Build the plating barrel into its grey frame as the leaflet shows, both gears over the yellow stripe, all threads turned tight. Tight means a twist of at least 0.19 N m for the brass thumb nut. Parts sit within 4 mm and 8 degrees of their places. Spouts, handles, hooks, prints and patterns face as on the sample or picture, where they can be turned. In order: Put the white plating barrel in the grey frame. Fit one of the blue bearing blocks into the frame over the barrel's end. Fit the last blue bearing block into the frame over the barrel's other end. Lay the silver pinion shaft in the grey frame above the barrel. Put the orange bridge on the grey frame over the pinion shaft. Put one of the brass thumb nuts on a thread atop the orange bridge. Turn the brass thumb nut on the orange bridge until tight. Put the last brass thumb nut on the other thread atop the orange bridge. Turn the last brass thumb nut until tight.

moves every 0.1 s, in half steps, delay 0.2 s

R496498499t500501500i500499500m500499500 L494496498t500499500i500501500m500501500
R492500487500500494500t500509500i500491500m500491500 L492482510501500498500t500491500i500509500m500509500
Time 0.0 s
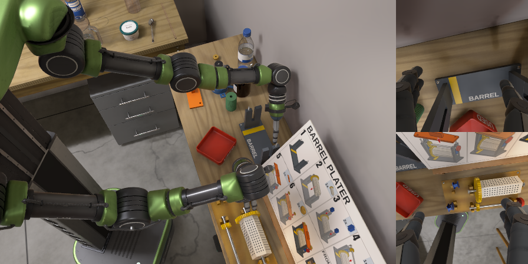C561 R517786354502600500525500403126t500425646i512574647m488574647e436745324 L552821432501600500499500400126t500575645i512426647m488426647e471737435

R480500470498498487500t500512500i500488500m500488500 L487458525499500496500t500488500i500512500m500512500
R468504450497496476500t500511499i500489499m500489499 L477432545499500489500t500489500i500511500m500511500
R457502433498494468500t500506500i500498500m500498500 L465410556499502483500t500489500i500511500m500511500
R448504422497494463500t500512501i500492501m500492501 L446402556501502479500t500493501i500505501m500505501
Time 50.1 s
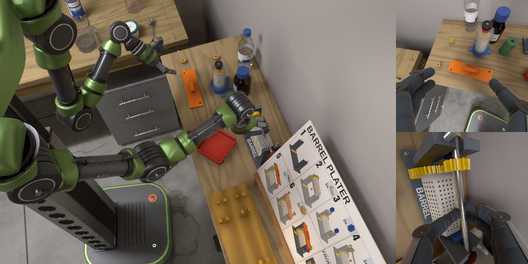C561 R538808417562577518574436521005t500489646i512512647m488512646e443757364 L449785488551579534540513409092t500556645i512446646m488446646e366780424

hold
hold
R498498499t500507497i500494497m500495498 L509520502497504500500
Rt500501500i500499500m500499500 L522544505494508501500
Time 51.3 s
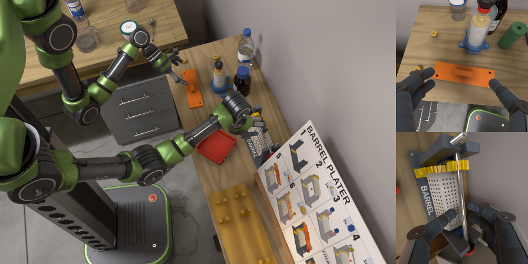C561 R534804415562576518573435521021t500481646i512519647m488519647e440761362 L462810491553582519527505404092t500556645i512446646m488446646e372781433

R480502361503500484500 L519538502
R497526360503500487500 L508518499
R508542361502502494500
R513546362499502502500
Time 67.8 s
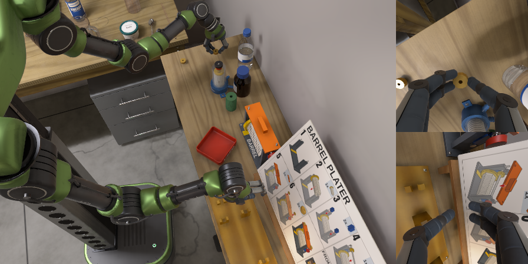C561 R529809356562577518574436521023t500479645i512520646m488519647e424775336 L498822532501600500596499473017t500517645i512484647m488482647e418765478

L511380434499498502500m500509497
L514388426
L516394417
L521406406
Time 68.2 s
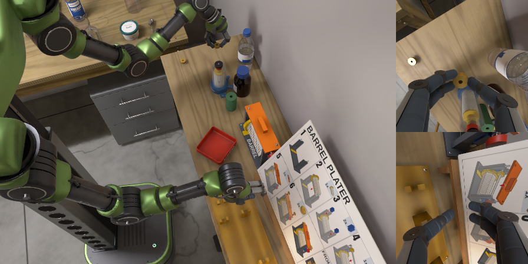C561 R529809356562577518574436521023t500479645i512520646m488519647e424775336 L500802522501600500597499474017t500517645i512484647m488482647e417767473

L526422394499498502500
L532448383
L537472377
L541494373
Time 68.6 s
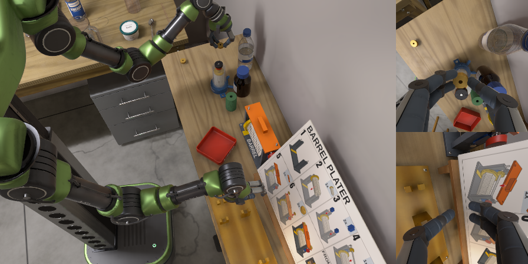C561 R529809356562577518574436521023t500479645i512520646m488519647e424775336 L504787507500600500597500475017t500517645i512484647m488482647e420767469

L542506371
L542512371
L542514371500498500500
L543512372
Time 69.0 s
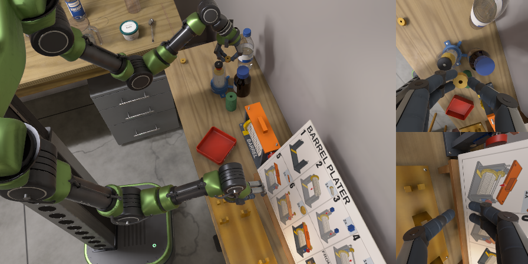C561 R529809356562577518574436521023t500479645i512520646m488519647e424775336 L511786486499600500597500475017t500517645i512484647m488482647e423768461

L543510372
L545506374
L545506374
L544504375
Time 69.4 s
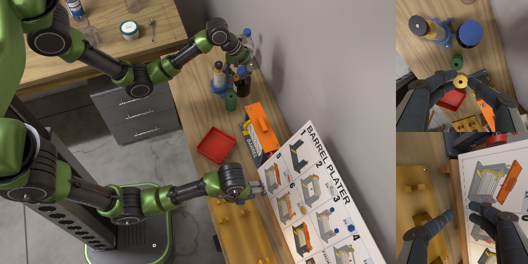C561 R529809355562577518574436521023t500479645i512520646m488519647e424775336 L519788465499600500597501476017t500517645i512484647m488482647e425769452

L540506383
L532514407
L520524438500498500500
L508524468
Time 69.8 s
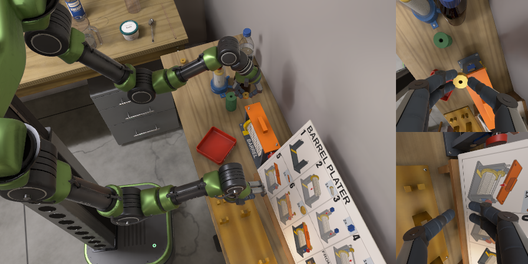C561 R529809355562577518574436521023t500479645i512520646m488519647e424775336 L526789445499600500597501476017t500517645i512484647m488482647e429767444

hold
L498504499498500499500
hold
L497498500
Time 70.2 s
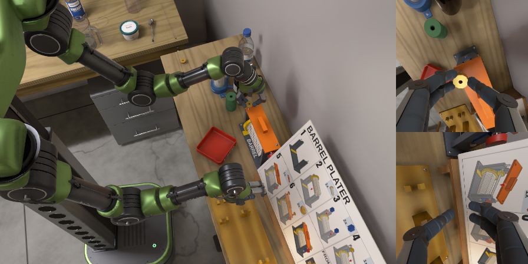C561 R529809355562577518574436521023t500479645i512520646m488519647e424775336 L528793439499600500597501477017t500517645i512484647m488482647e430766441

hold
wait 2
L496498502
hold
hold
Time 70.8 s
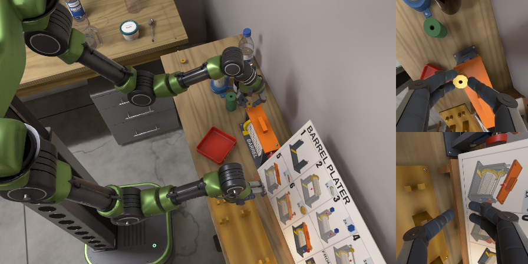C561 R529809355562577518574436521023t500479645i512520646m488519647e424775336 L528793439499600500597501477017t500517645i512484647m488482647e430767441

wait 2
L499500502499500502500
L499502502497500503500
L500504503498500506500
L500506500498500506500
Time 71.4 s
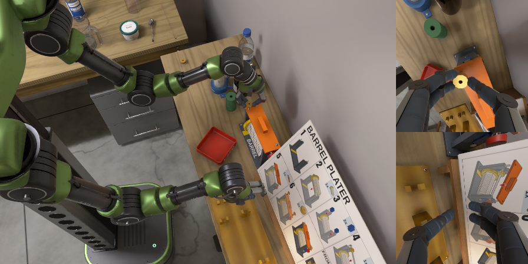C561 R529809355562577518574436521023t500479645i512520646m488519647e424775336 L528793439499600499597501477017t500517645i512484647m488482647e430767441

L500508500
L498512499
L497514500
L497514500
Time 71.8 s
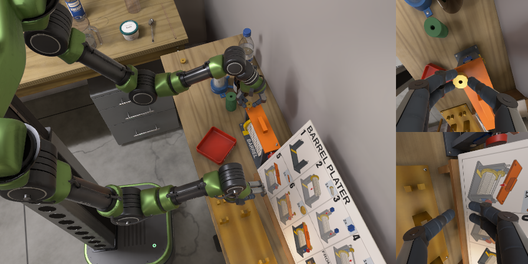C561 R529809355562577518574436521023t500479645i512520646m488519647e424775336 L528794439496600498597504477017t500517645i512484647m488482647e431766442

hold
hold
hold
L497500500500516500500
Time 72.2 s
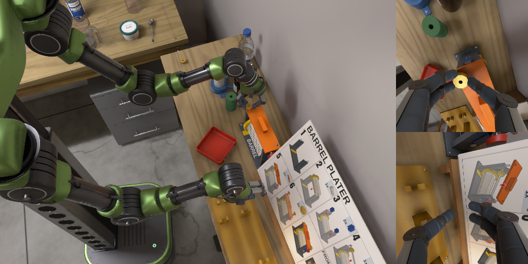C561 R529809355562577518574436521023t500479645i512520646m488519647e424775336 L528797439496600498597504477017t500517645i512484647m488482647e431766442

L498500499500530500500
L498500499500542500500
L498500499500544500500
L497500500500546500500
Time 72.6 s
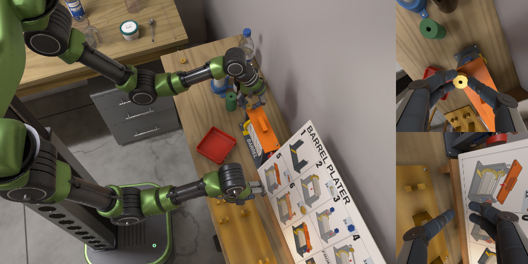C561 R529809355562577518574436521023t500479645i512520646m488519647e424775336 L528797439496600498594504467017t500517645i512484647m488482647e431766442

L497500500500546500500
L497500500500546500500
L497500500499542502500
L497500500499528502500
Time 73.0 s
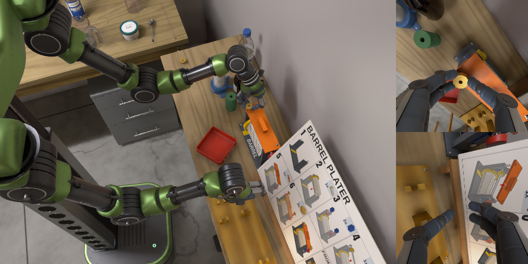C561 R529809355562577518574436521023t500479645i512520646m488519647e424775336 L528797439495600500583504444017t500517645i512484647m488482647e433764443

hold
hold
L497500500500502500500
hold
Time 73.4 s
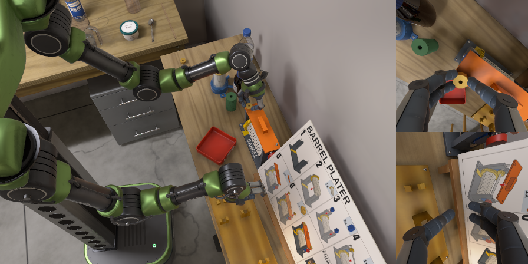C561 R529809355562577518574436521023t500479645i512520646m488519647e424775336 L528797439495600500573504432017t500517645i512484647m488482647e435763444

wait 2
Lt500496499i500504499m500504499
Lt500499500i500501500m500501500
Lt500501500i500498500m500498500
Lt500503500i500497500m500497500
Lt500504500i500496500m500496500
Lt500505500i500494500m500495500
Lt500504500m500497500
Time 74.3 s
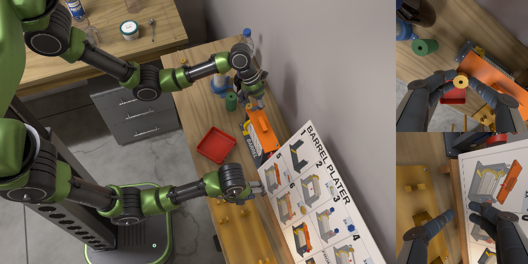C561 R529809355562577518574436521023t500479645i512520646m488519647e424775336 L528797439495600500572504431021t500519646i512482647m488480647e435763444

hold
hold
hold
L483498502500500497500
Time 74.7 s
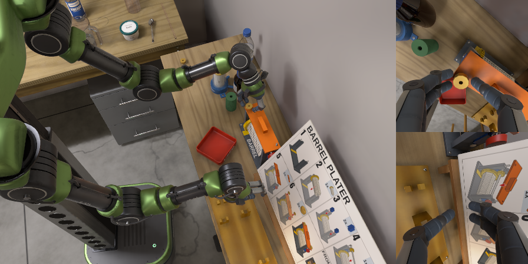C561 R529809355562577518574436521023t500479645i512520646m488519647e424775336 L528797439495600500572504431031t500524646i512477647m488476647e435763444

L457498501499500492500
L459498490499500489500
L495498465
L535498470
L564498504
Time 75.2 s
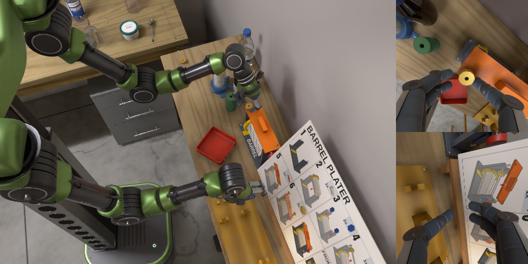C561 R529809355562577518574436521023t500479645i512520646m488519647e424775336 L524797439498600500572501431033t500527646i512476647m488476647e430767444

L547500544
L505500566i500507499
L462500549i500505499m500506499
L432500504i500502500
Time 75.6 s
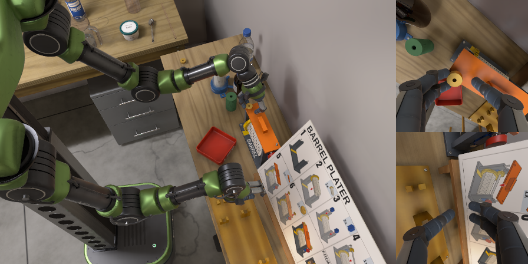C561 R529809355562576518574436521023t500479645i512520646m488519647e424775336 L531797438499600500572500431036t500525646i512473647m488471648e435763444

L446498458
L488498430
L529498449t500490498
L562496497
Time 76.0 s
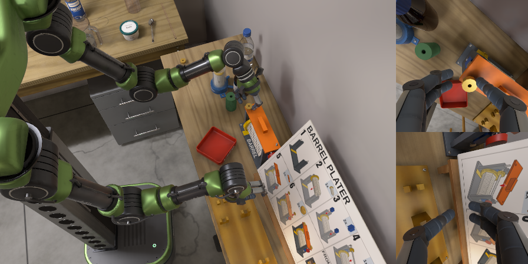C561 R530809356562577518574436521023t500479645i512520646m488519647e424775336 L525797441501600499573499431039t500533647i512477647m488477647e429767445

L548500542t500499500
L506502568i500508498
L464502550
L435500503i500501500m500504499
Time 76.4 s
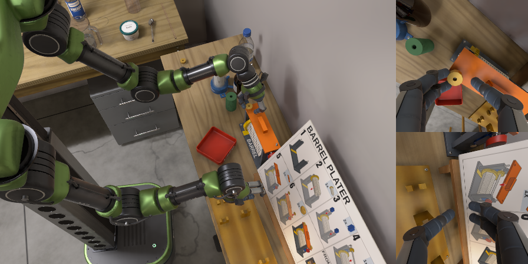C561 R528809355562576518573435521023t500479645i512520646m488519647e424775336 L530797437499600500573500431034t500524645i512473648m488472648e435763444

L448496457m500501500
L488498430
L529498449t500491498
L562498497
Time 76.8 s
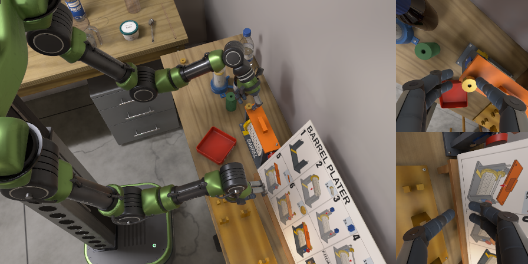C561 R530809356562577518574436521023t500479645i512520646m488519647e424775336 L525797441501600499573499431038t500532647i512477647m488477647e429767445

L548500542t500499500
L505502569i500507498
L464500550i500505498
L432500504m500504499
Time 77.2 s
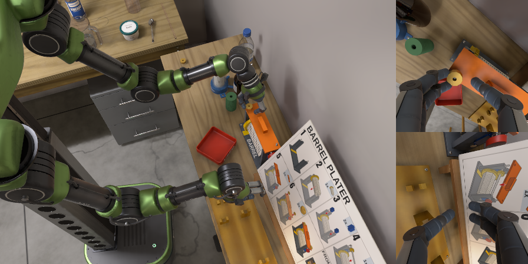C561 R528809355562576518573435521023t500479645i512520646m488519647e424775336 L530797437499600500573500431034t500524645i512472648m488472648e435763444

L446496455i500500501m500501499
L486498429t500497499i500499501
L529500449t500490498
L562498497
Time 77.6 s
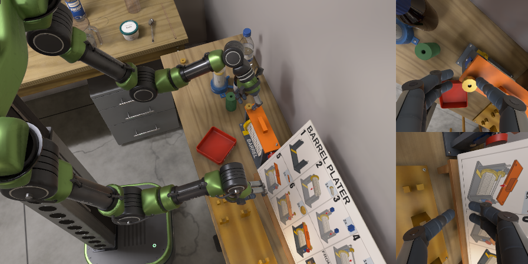C561 R530809356562577518574436521023t500479645i512520646m488519647e424775336 L525797441501600499573499431039t500533647i512477646m488477647e429767445

L550500544t500499500
L507500570i500508498
L465500552
L433500502i500502500m500504500
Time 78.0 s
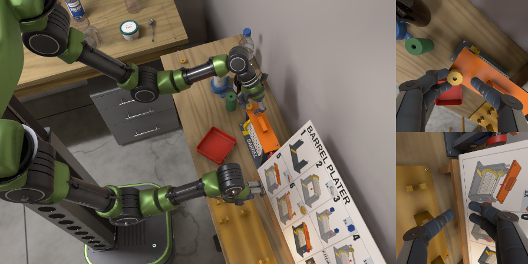C561 R528809355562576518573435521023t500479645i512520646m488519647e424775336 L530797437499600500573500431034t500524645i512472648m488472647e435763444

L446498455m500501500
L486498429
L529500449t500491498
L562498497
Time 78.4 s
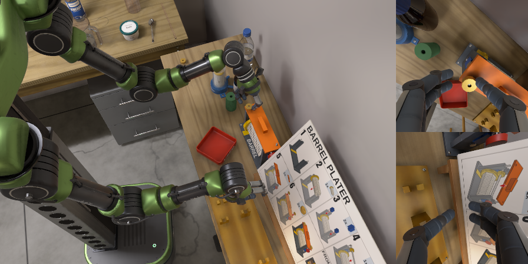C561 R530809356562577518574436521023t500479645i512520646m488519647e424775336 L525797441501600499573499431038t500532647i512477647m488477647e429767445

L550500544t500499500
L507502570i500507498
L464500550i500506498
L432500504i500501500m500504500
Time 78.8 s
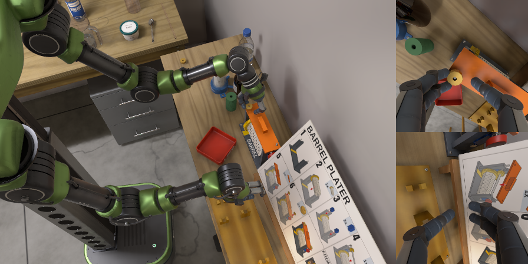C561 R528809355562576518573435521023t500479645i512520646m488519647e424775336 L530797437499600500573500431034t500524645i512472648m488473647e435763444

L446496455m500502500
L487498427t500497499m500501500
L515500447t500490498
L525498495
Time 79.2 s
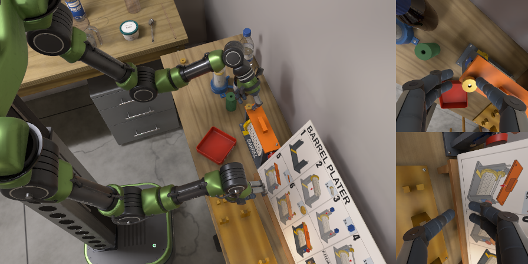C561 R530809356562577518574436521023t500479645i512520646m488519647e424775336 L526797441501600499573499431039t500533647i512477647m488477647e429767445

L517502530t500499500
L509502533
hold
hold
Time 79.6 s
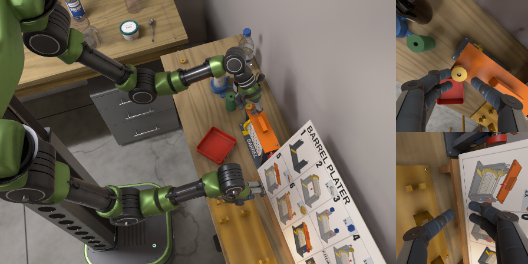C561 R529809355562576518574436521023t500479645i512520646m488519647e424775336 L527797437500600500573500431031t500524645i512475647m488477647e432765444

hold
L494496498
hold
hold
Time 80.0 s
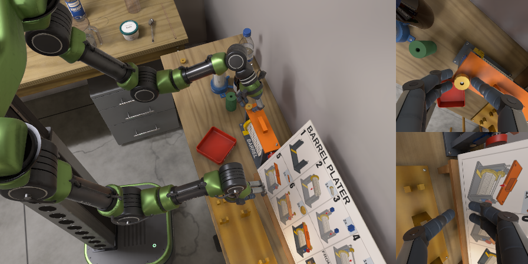C561 R529809356562577518574436521023t500479645i512520646m488519647e424775336 L528798439500600500572500431030t500524646i512476647m488477647e432765445

L474500500
L457500496
L476500475
L518498460
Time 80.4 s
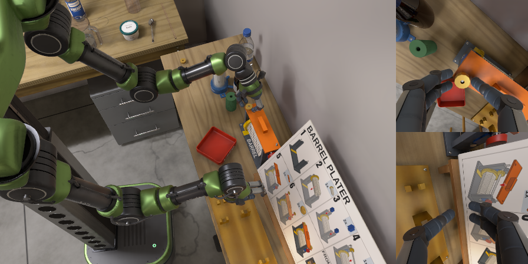C561 R529809355562577518574436521023t500479645i512520646m488519647e424775336 L527798439500600500572500431030t500524646i512476647m488477647e431766445

L554498482
L563498524
L527500559
L482500566501500498500i500508498
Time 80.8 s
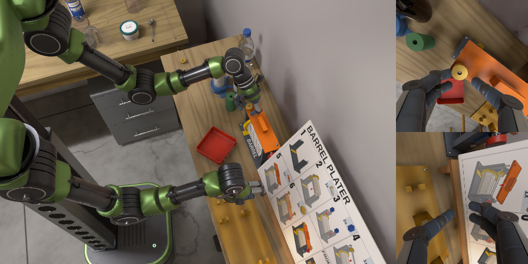C561 R529809355562576518574436521023t500479645i512520646m488519647e424775336 L527798435500600500572500431033t500525646i512472648m488477647e432766443

L446500528
L433498481i500501500
L469496440
L506500430t500492498
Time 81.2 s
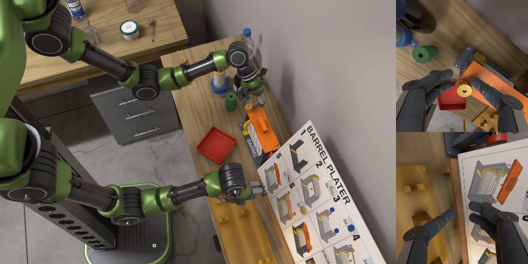C561 R529809355562577518574436521023t500479645i512520646m488519647e424775336 L528798443500600500573500431031t500525646i512477646m488476647e432765446

L534498466t500492498
L539498509t500498500
L508500543i500504499
L477502553i500507498
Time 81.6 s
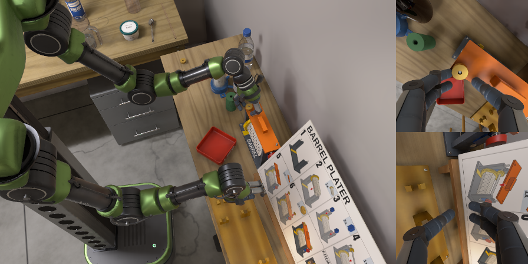C561 R528809355562576518574436521023t500479645i512520646m488519647e424775336 L527798435500600501573501431032t500524645i512473648m488477647e431766443

L453500529
L451498493i500501500
L482498459
L518500447t500491498
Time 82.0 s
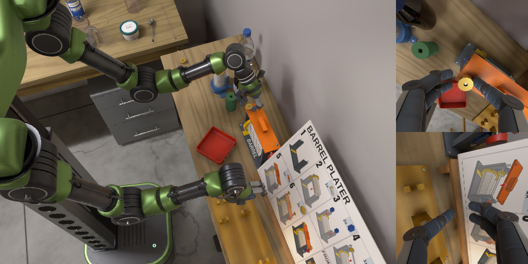C561 R530809355562577518574436521023t500479645i512520646m488519647e424775336 L526798441500600500573500431036t500530647i512477646m488477647e430766445

L543498473t500493498
L542500512t500498499
L508500543t500501500
L475500552i500506499
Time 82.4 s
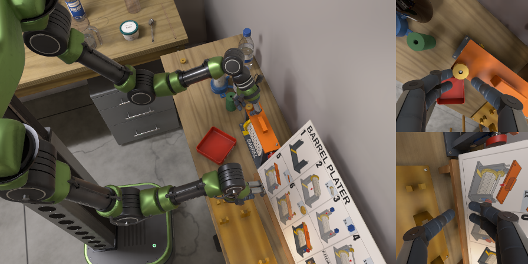C561 R528809355562576518573436521023t500479645i512520646m488519647e424775336 L526798435500600501572500431031t500524645i512474647m488477647e431766443

L451498527i500503499
L451498490
L483498458t500495499
L517500444t500490498i500499500
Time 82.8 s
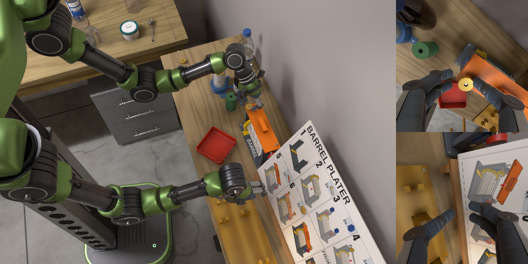C561 R529809355562577518574436521023t500479645i512520646m488519647e424775336 L526798441500600500573500431035t500529646i512477647m488477647e430766445

L540498471t500492499
L539498509t500498500
L508500543t500501501i500503500
L481500554t500502500i500506499
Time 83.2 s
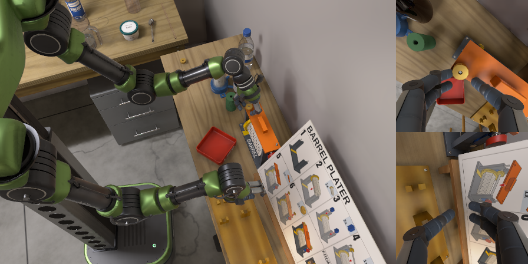C561 R528809355562576518574436521023t500479645i512520646m488519647e424775336 L527798435500600501573501431031t500523645i512474647m488477647e431766443

L479500529
L493500496498496499500
L504500483500470500500t500496499
L504500485500442500500
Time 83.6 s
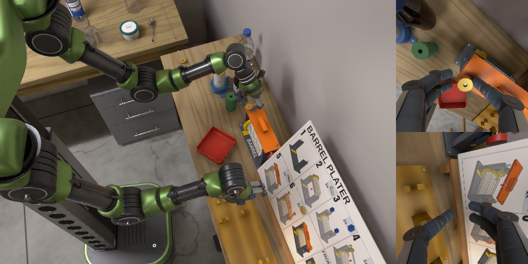C561 R529809355562577518574436521023t500479645i512520646m488519647e424775336 L527798441500600500573500431034t500528646i512476647m488477647e431766445

L502498494500422500500
L501498496501418498500
L501498498501440498500
L498498499501466498500
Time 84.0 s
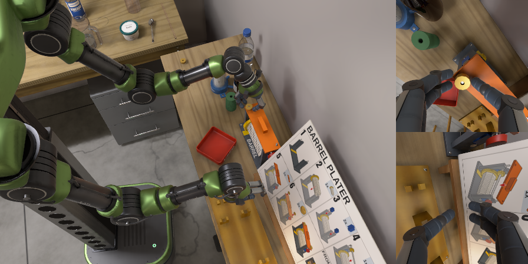C561 R529809355562577518574436521023t500479645i512520646m488519647e424775336 L528798439500600500588500452030t500524645i512477646m488477647e430767443

hold
hold
hold
hold
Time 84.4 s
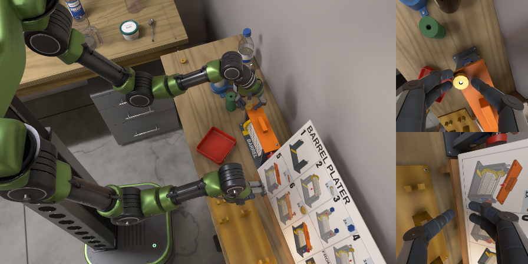C561 R529809355562577518574436521023t500479645i512520646m488519647e424775336 L528798439500600500597500477030t500524645i512477646m488477647e428768441

Lt500493500i500508500m500509500
Lt500497500i500502500m500502500
Lt500489496i500509497m500509497
Lt500496500i500505500m500501499
Lt500502501i500503501
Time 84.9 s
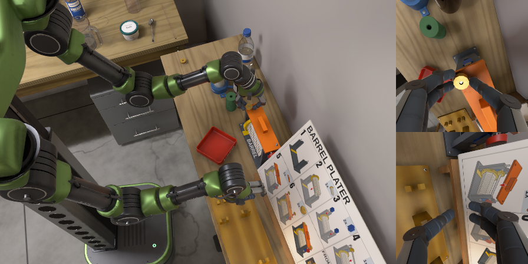C561 R529809355562577518574436521023t500479645i512520646m488519647e424775336 L528798439500600500597500477022t500520645i512481646m488481647e428768441

Lt500496499i500501500m500504499
Lt500485494i500510496m500513496
Lt500474487i500517492m500521492
L498498499500508500500t500474486i500518491m500521491
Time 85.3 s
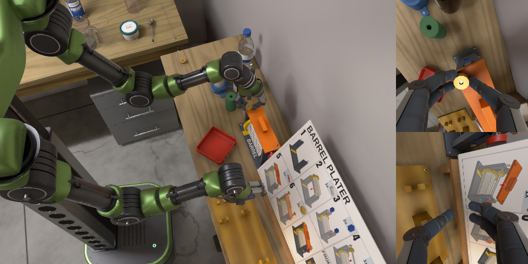C561 R529809355562577518574436521023t500479645i512520646m488519647e424775336 L528798439500600501597500477019t500519645i512484646m488482646e428768441

L498498499500524500500t500474487i500519492m500522491
L498498499498538499500
L496498499498544499500m500523491
L496498499498554499500
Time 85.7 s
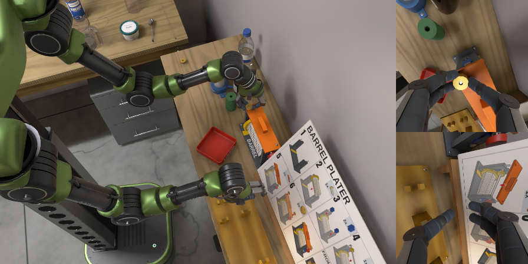C561 R529809355562577518574436521023t500479645i512520646m488519647e424775336 L528799439500600501595501470016t500517644i512486645m488482646e428768441

L496498499500568500500
L496498499500582500500
L496498499500590500500
L496498499500594500500
